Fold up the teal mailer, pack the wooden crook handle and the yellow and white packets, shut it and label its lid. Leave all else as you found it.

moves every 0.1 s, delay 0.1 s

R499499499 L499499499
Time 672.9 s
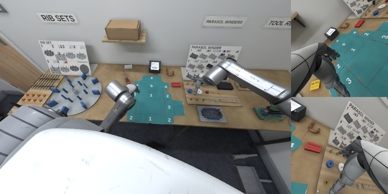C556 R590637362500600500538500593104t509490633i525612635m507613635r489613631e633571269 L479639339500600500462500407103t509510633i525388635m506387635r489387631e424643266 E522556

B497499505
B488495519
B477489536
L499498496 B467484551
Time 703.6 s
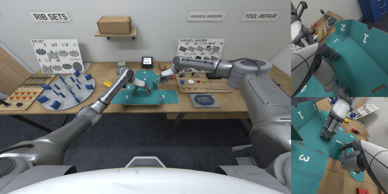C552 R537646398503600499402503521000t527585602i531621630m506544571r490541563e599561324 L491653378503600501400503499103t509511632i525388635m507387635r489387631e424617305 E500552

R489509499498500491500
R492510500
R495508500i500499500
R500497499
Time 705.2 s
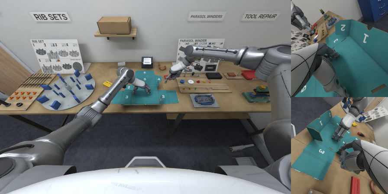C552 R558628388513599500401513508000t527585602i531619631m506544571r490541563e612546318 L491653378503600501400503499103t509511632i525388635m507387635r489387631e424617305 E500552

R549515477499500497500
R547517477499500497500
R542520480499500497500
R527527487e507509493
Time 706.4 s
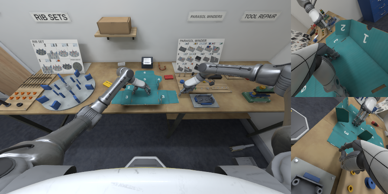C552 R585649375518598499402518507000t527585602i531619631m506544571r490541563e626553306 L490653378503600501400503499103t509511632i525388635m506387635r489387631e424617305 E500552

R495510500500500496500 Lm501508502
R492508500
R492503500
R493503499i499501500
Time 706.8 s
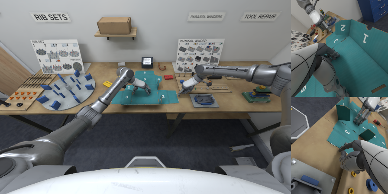C552 R583651376521598499402521507000t527585602i531616631m506544571r490541563e624554307 L491653378503600501400503499103t509511632i525388635m506387635r489387631e424617305 E500552

R496504499500500501500
R501510499500500511500
R505517499501500522500i500504499
R506521499502500528500i501506498
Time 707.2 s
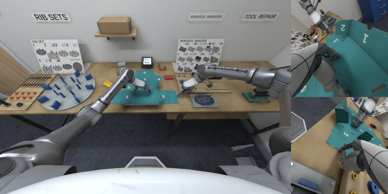C552 R582653376508600499401508507000t527585602i530614632m506544571r490541563e625557306 L491653378503600501400503499103t509511632i525388635m506387635r489387631e425617305 E500552

R505521499503501529500i501506498
R501510499502501520500i501506498e494530496
R498496500501500509500i500506498
R493482500 Lm501507502
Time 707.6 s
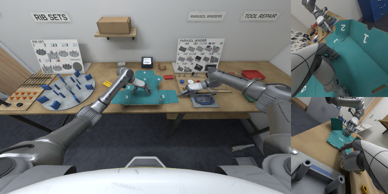C552 R582658375473596502404473508000t527585602i531617632m506544571r490541563e625574301 L490653378503600501400504499103t509511632i525388635m506388635r489387631e424617305 E500552

R490473500
R484467500500500500500i501508497
R478465500i501509497e506479499
R469464500500500498500i501510496e503474504
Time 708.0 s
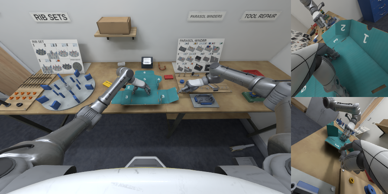C552 R578647375472596502404472507000t527585602i531616632m506544571r490541563e628569300 L490653378503600501400503499103t509511632i525388635m506388635r489387631e424617305 E500552

R462464499500500496500e501472505
R456468499499500496500i501506497e496476509
R451475499499500495500i501503499e490479514
R447483499499500493500i500501499e483480520
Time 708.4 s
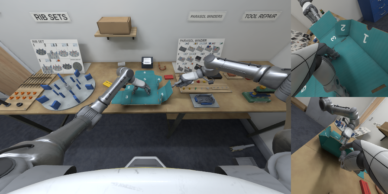C552 R562632375478597502403478507000t527585602i532625629m506544571r490541563e629557302 L490653378503600501400503499103t509511632i525388635m506387635r489387631e424616305 E500552

R447488499499500490500e478477524
R452495499500500489500i500499500e474479526
R459500499500500489500
R469503499500500492500i500499501
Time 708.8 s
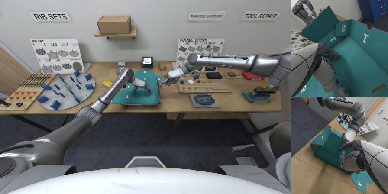C552 R541629375492600500401492507000t527585602i531623629m506544571r490541563e620547311 L491653378503600501400503499103t509511632i525388635m506387635r489387631e424617305 E500552

R480503500500500495500i500498501
R499492500500500499500i500497501
R518479500500500502500i500497501
R529469500e518487485
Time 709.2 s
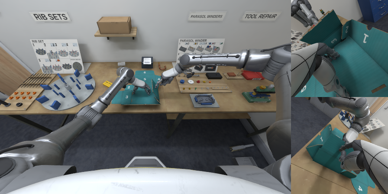C552 R537627375498600500400498508000t527585602i531619631m506544571r490541563e615544316 L491653378503600501400503499103t509511632i525388635m507387635r489387631e425617304 E500552

R529467500500500501500e516483485
R517478500e509490491
R505491500
R500499501
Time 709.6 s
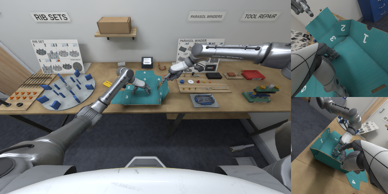C552 R546616375496600501400496508000t527585602i531618631m506544571r490541563e621538310 L490653378503600501400503499103t509511632i525388635m506387635r489387631e424617305 E500552

hold
hold
hold
hold
Rt499496505i499500500m500499501
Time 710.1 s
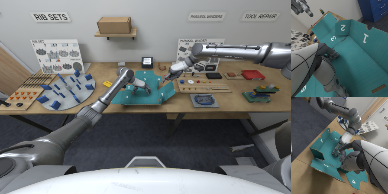C552 R546616375496600500400496508000t527585602i531618631m506544571r490541563e621538310 L491653378503600501400503499103t509511632i525388635m506387635r489387631e424617305 E500552

Rt495479520i497498502m500499519r500497511
Rt488443534i495496503m500520550r499504541
Rt485426528i495495503m501552560r498537564
Rt488430510i497496502m501562542r497565553
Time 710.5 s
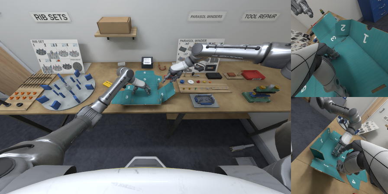C552 R546616375496600500400496508018t518549631i527616633m505550608r489539592e621538310 L491653378503600501400503499103t509511632i525388635m506387635r489387631e424617305 E500552

Rt493456497m501543514r499560525 Lm501507501
Rm500524501r502532503
Rt499492498m500512499r502516498
Rr501510499 Lm501507502
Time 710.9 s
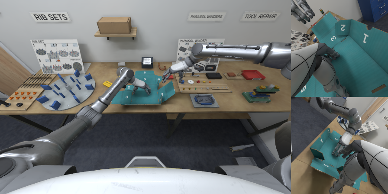C552 R546617375496600500400496508103t509492633i525613635m506608636r488605632e621538310 L491653378503600501400503499103t509511632i525388635m506387635r489387631e424617305 E500552

hold
Rm500501500e503513498
Re506529497
R499500500e506537495 Le501501500
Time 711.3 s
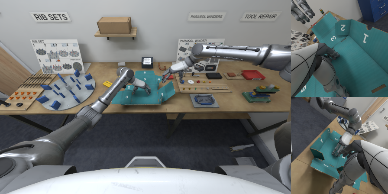C552 R546616375496600500400496508104t509490633i525613635m506613635r489613632e622540309 L491653378503600501400503499103t509511632i525388635m506387635r489387631e425617305 E500552

Re504541495
Re501541496
Re499542495
Re495544496
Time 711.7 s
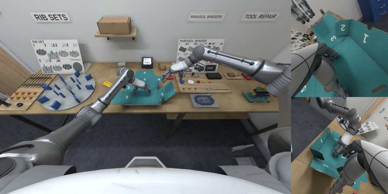C552 R546616375496600500400496508104t509490633i525613635m506613635r489613632e624556307 L491653378503600501400503499103t509511632i525388635m506387635r489387631e424616305 E500552

Re492543496
Re488543497
Re484544497
Re479543499
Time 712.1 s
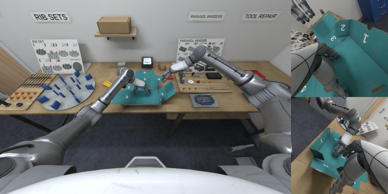C552 R546616375496600500400496508104t509490633i525613635m506613635r489613632e622575304 L491653378503600501400503499103t509511632i525388635m506387635r489387631e424616305 E500552

Re475543499
Re478531500
hold
Lm501507503
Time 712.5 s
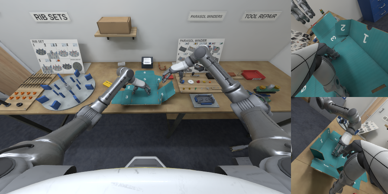C552 R546617375496600500400496508104t509490633i525613635m506613635r489613632e613592303 L491653378503600501400503499103t509511632i525388635m507387635r489387631e424617305 E500552

hold
hold
R490500498500499500500 L497496497m501507502
R481500496500497499500 L494480497
